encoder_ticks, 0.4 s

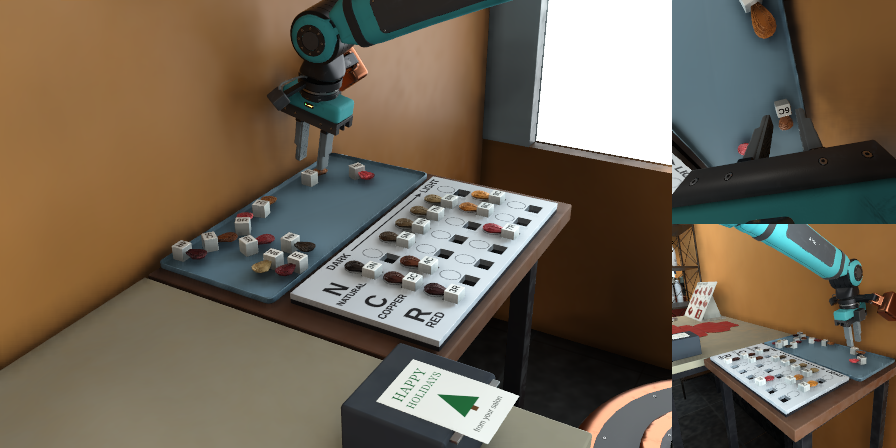R joints 18 9 102 -4 57 96, 738 -230 55, 17 -12 -98, 91 -36 20, 33. Base. Camera 408 996 589, 21 -86 -46, -98 -22 -3
2248,2155,3213,1998,2694,3146,33,0,0,2048

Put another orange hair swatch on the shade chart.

2250,2160,3212,2002,2683,3163,33,0,0,2048
